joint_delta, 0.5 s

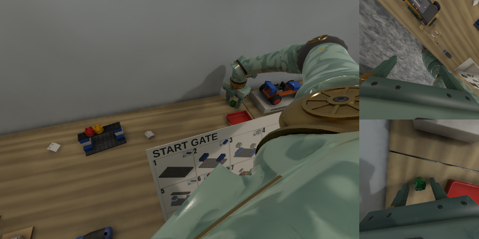R joints 62 78 -95 64 -105 61 67, 345 -664 20, -1 -14 -99, -100 8 0, 54. L joints 3 139 6 111 164 -90 45, 371 374 427, 0 0 -100, 0 -100 0, 110. Torso joints 369. Base. Head -45 50. Camera 110 -55 601, 45 -45 -77, -71 -71 0

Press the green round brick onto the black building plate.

R498496500495503498499446
